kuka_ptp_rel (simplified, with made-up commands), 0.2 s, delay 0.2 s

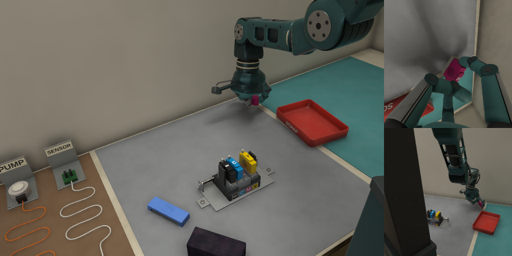R joints -27 21 58 9 -86 46, 483 168 27, 45 -16 -88, 83 -30 48, 47, tips 0 30 106, 28 16 156, -28 16 156. Torso joints 824. Base. Camera -337 320 541, 81 3 -59, -1 -100 -7

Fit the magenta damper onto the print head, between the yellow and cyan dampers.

PTP_REL {A1 0.05, A2 -0.73, A3 2.77, A4 -0.02, A5 -1.99, A6 0.25}
GRIP(32.4)
